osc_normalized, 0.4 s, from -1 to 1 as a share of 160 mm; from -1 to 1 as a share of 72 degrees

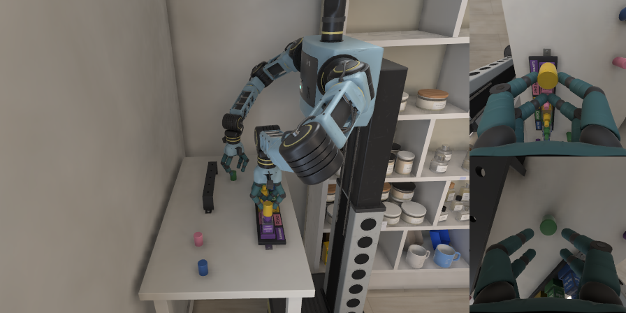R 355 -217 61, 0 0 -100, -88 -48 0, 40, tips 18 -28 131, 19 28 131, -19 28 131, -19 -28 131. L 264 172 160, 0 1 -100, 100 -5 0, 24, tips 19 20 130, 19 -20 131, -19 -7 127, -19 7 127. Base. Camera 373 977 741, -1 -89 -46, -100 4 -4

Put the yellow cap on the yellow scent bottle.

[0.000, -0.003, -0.001, 0.000, 0.000, 0.000, 0.28, 0.000, 0.000, 0.000, 0.000, 0.000, 0.000, 0.000, 0.000, 0.000, 0.000, 0.000, 0.000, 0.001, -0.581, 0.042, 0.000, 0.000, 0.000, 0.84, 0.000, 0.000, 0.000, 0.000, 0.000, 0.000, 0.000, 0.000, 0.000, 0.000, 0.000, 0.000, 0.000, 0.000, 0.000]
